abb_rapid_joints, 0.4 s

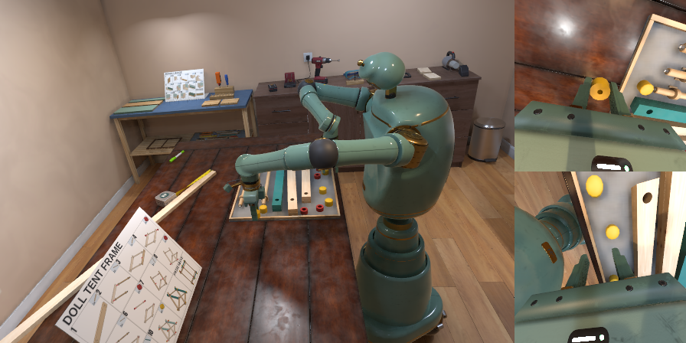R joints 112 11 -99 125 -109 92 -5, 291 -1 110, 0 0 -100, 100 -1 0, 43. L joints 115 30 -127 71 -89 83 7, 586 256 80, 0 -1 -100, -1 -100 1, 32. Torso joints 335. Base. Camera 381 1277 825, 15 -87 -48, -99 -10 -12
T_ROB_R: MoveAbsJ [111.8,11.0,-99.1,124.6,-108.8,91.9,-5.4], vmax, fine, tool0;
T_ROB_R: g_MoveTo 42.9;
T_ROB_L: MoveAbsJ [115.0,30.3,-127.0,71.4,-88.6,82.6,7.4], vmax, fine, tool0;
T_ROB_L: g_MoveTo 31.9;
Set_torso [335.4];
Set_base [0.0,0.0,0.0];

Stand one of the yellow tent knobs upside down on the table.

T_ROB_R: MoveAbsJ [111.8,11.0,-99.0,124.8,-108.8,91.9,-5.3], vmax, fine, tool0;
T_ROB_L: MoveAbsJ [115.1,30.3,-127.0,71.6,-88.6,82.6,7.6], vmax, fine, tool0;
T_ROB_L: g_MoveTo 0.0;
Set_base [30.0,13.8,0.0];
